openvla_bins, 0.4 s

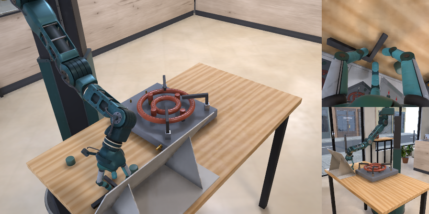R -157 259 1025, 5 82 57, 71 -43 56, 39, tips 0 -28 152, 24 14 152, -23 13 152. Base. Camera 809, -5 -82 -57

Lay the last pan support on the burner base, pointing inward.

128 131 130 128 128 128 68 128 128 128 128 128 128 128 128 128 128 128 128
